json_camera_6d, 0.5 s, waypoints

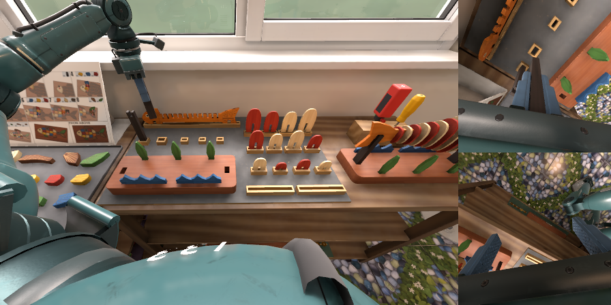R 459 107 158, 0 70 71, -68 52 -52, 110. L -266 -179 527, 0 70 71, 40 65 -65, 14. Base. Head 22 45. Camera 1173, 0 -71 -71
{"right": {"position": [0.459, 0.107, 0.158], "rotation": [0.735, 0.479, -0.479, -0.678, 0.524, -0.516], "gripper": 0.110}, "left": {"position": [-0.266, -0.179, 0.527], "rotation": [0.918, -0.282, 0.280, 0.397, 0.652, -0.645], "gripper": 0.014}, "base": [0.000, 0.000, 0.000], "head": [0.389, 0.784]}

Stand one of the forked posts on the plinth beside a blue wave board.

{"right": {"position": [0.459, 0.108, 0.158], "rotation": [0.735, 0.479, -0.479, -0.678, 0.524, -0.516], "gripper": 0.110}, "left": {"position": [-0.278, -0.186, 0.476], "rotation": [0.739, -0.476, 0.477, 0.674, 0.524, -0.521], "gripper": 0.000}, "base": [0.000, 0.000, 0.000], "head": [0.389, 0.784]}
